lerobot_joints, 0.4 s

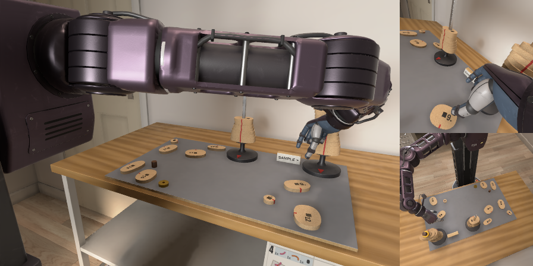R joints 78 76 -94 63 136 -58 -44, 477 -437 109, -12 34 -93, 94 35 0, 40, tips 13 3 105, 12 75 105, 5 36 62, -8 34 55, -18 33 50. Torso joints 667. Base. Camera -207 -421 360, 87 37 -31, 39 -92 -1
{"j1.pos": 78.5, "j2.pos": 75.8, "j3.pos": -93.7, "j4.pos": 63.2, "j5.pos": 136.4, "j6.pos": -58.5, "j7.pos": -43.6, "grip.pos": 50, "thumb_x.pos": 12.7, "thumb_y.pos": 3.0, "thumb_z.pos": 104.8, "index_x.pos": 12.3, "index_y.pos": 75.2, "index_z.pos": 105.4, "middle_x.pos": 5.3, "middle_y.pos": 36.3, "middle_z.pos": 62.1, "ring_x.pos": -8.4, "ring_y.pos": 33.6, "ring_z.pos": 55.2, "little_x.pos": -18.1, "little_y.pos": 33.1, "little_z.pos": 50.2, "t1.pos": 666.6, "forward.pos": 0.0, "left.pos": 0.0, "turn_left.pos": 0.0}

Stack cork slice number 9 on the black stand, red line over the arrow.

{"j1.pos": 72.6, "j2.pos": 71.4, "j3.pos": -95.1, "j4.pos": 48.4, "j5.pos": 146.1, "j6.pos": -66.7, "j7.pos": -60.7, "grip.pos": 50, "thumb_x.pos": 12.6, "thumb_y.pos": 3.1, "thumb_z.pos": 104.8, "index_x.pos": 12.4, "index_y.pos": 75.2, "index_z.pos": 105.4, "middle_x.pos": 5.3, "middle_y.pos": 36.3, "middle_z.pos": 62.2, "ring_x.pos": -8.4, "ring_y.pos": 33.5, "ring_z.pos": 55.2, "little_x.pos": -17.5, "little_y.pos": 33.2, "little_z.pos": 49.5, "t1.pos": 667.5, "forward.pos": 0.1, "left.pos": 0.0, "turn_left.pos": 0.0}
